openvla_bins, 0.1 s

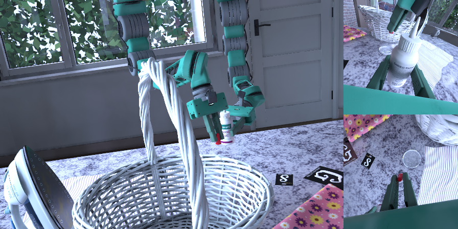R 139 82 1038, 29 96 -7, -89 24 -39, 13. L 176 61 1171, -54 51 -67, -80 -8 59, 46. Base. Camera 540, -13 -95 -29

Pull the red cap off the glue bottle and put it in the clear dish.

127 146 123 129 135 131 0 128 128 128 128 128 128 90 128 128 128
